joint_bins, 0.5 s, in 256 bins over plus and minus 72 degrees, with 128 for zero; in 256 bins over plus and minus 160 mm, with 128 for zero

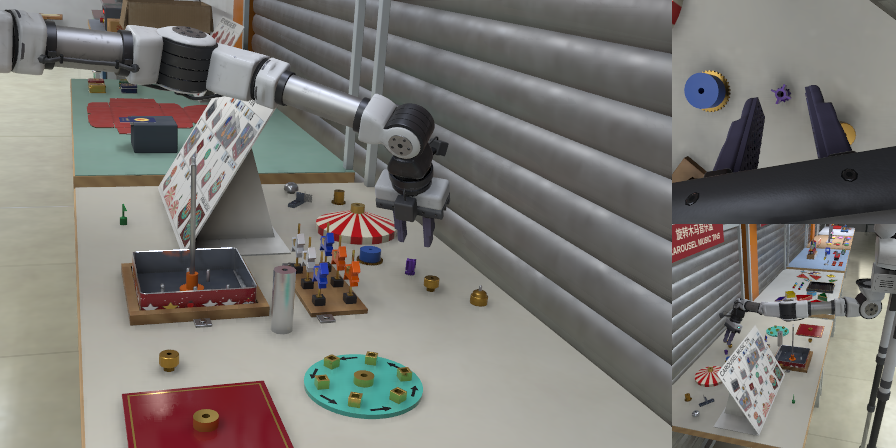R joints -19 86 102 53 115 77 89, 968 -7 75, 30 37 -88, 77 -63 0, 35. Torso joints 676. Base. Camera 443 -1183 509, 29 90 -31, 96 -29 7

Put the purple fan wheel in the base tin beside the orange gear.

127 127 129 130 129 126 129 81 128 128 128 128
